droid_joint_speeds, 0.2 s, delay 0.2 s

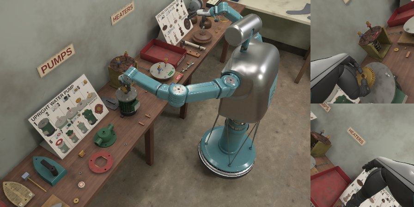R joints 75 62 -28 127 60 -80 38, 543 -270 338, 41 9 -91, 89 19 42, 96, tips 15 -12 123, 21 106 124, 4 106 125. L joints 114 57 -99 61 106 -58 -18, 655 444 207, 0 0 -100, -95 32 0, 10, tips 17 -29 106, 18 -61 108, 6 -45 62. Torso joints 211. Base. Camera -118 1330 1347, 36 -57 -74, -85 -53 0

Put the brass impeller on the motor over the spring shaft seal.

[0.00, 0.00, 0.00, 0.00, 0.00, 0.00, 0.00, 0.00, 0.000, 0.000, 0.000, 0.000, 0.000, 0.000, 0.000, 0.000, 0.000, -0.05, 0.01, 0.01, 0.01, 0.00, 0.05, 0.00, 1.00, 0.000, 0.000, 0.000, 0.000, 0.000, 0.000, 0.000, 0.000, 0.000, 0.000, 0.000, 0.000, 0.00]
